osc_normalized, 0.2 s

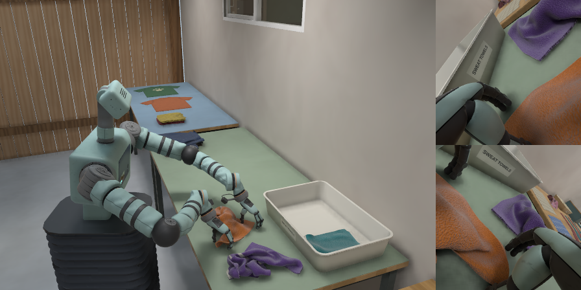R 503 -146 21, -1 0 -100, 84 -54 0, 59, tips 13 3 105, 18 75 105, 4 75 105. L 624 -11 15, -4 2 -100, -88 47 4, 59, tips 13 -3 105, 18 -75 105, 3 -75 105. Base. Camera 517 -1328 939, -2 92 -38, 100 1 -3

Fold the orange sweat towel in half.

[0.000, 0.000, 0.000, 0.000, 0.000, 0.000, -0.47, 0.000, 0.000, 0.000, 0.000, 0.000, 0.000, 0.000, 0.000, 0.000, 0.000, 0.000, -0.017, 0.000, 0.000, 0.000, -0.48, 0.000, 0.000, 0.000, 0.000, 0.000, 0.000, 0.000, 0.000, 0.000, 0.000, 0.000, 0.000]
